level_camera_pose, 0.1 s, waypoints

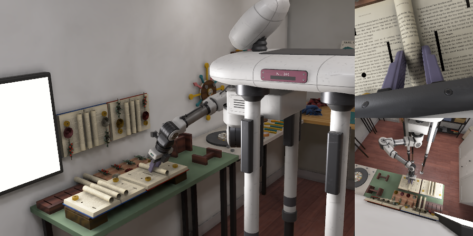R -139 637 1595, -38 87 33, 65 0 76, 25. Base. Camera 723, -1 25 97, 100 5 0
R465659649462587533565500576025 B500500500

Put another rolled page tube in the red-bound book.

R463651651462587532565500576025
